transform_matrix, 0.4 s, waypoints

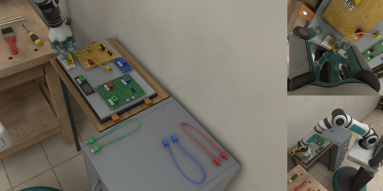R 564 285 75, 5 -25 -97, -37 -90 22, 54, tips 0 -65 147, 11 -2 145, -10 -14 108, 14 -19 85, -11 2 143. Base. Camera 124 -575 853, 50 44 -74, 71 -70 6
matrix: 0.930 -0.365 0.050 0.564 -0.342 -0.905 -0.254 0.285 0.138 0.219 -0.966 0.075; gripper: 0.054; thumb: 0.000 -0.065 0.147; index: 0.011 -0.002 0.145; middle: -0.010 -0.014 0.108; ring: 0.014 -0.019 0.085; little: -0.011 0.002 0.143
base: 0.000 0.000 0.000

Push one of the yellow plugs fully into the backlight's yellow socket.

matrix: 0.919 -0.393 0.000 0.563 -0.381 -0.891 -0.246 0.284 0.097 0.227 -0.969 0.073; gripper: 0.057; index: -0.004 0.001 0.135; middle: -0.013 -0.018 0.096; ring: 0.013 -0.017 0.093; little: 0.004 0.000 0.135
base: -0.001 -0.001 0.000
